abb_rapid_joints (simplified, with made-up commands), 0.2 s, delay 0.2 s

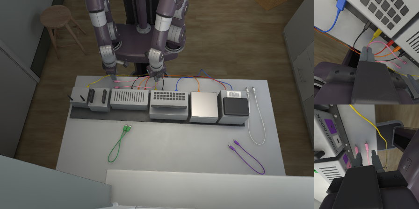R joints -12 -15 32 133 -4 31 104, 262 -154 83, 1 -3 -100, -100 -2 -1, 30. L joints -22 -3 20 131 1 32 46, 286 94 92, 0 -1 -100, 41 -91 1, 3. Torso joints 623. Base. Camera 914 141 1139, -41 -3 -91, -4 100 -2
T_ROB_R: MoveAbsJ [-11.9,-15.0,31.5,132.8,-3.6,30.7,103.9], v10, fine, tool0;
T_ROB_R: g_MoveTo 30.4;
T_ROB_L: MoveAbsJ [-22.2,-2.9,20.0,130.8,1.0,32.2,45.8], v10, fine, tool0;
T_ROB_L: g_MoveTo 2.8;
Set_torso [622.7];
Set_base [0.0,0.0,0.0];

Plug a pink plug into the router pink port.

T_ROB_R: MoveAbsJ [-16.8,-4.2,34.0,133.6,-17.7,18.8,121.7], v300, fine, tool0;
T_ROB_R: g_MoveTo 24.4;
T_ROB_L: MoveAbsJ [-22.2,-4.0,21.5,129.8,1.0,32.8,45.8], v30, fine, tool0;
T_ROB_L: g_MoveTo 0.4;
Set_torso [621.2];
Set_base [0.0,0.1,0.0];
